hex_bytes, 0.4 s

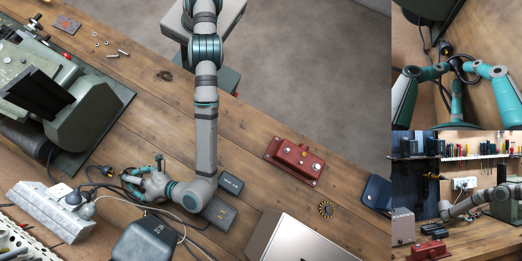R -238 839 48, -86 47 21, 46 88 -11, 33, tips 0 -27 179, 23 11 179, -23 13 179. Camera 867, 0 96 27, 100 0 0

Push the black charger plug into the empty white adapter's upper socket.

800800800800800800E328008008007947C07F78677BF801
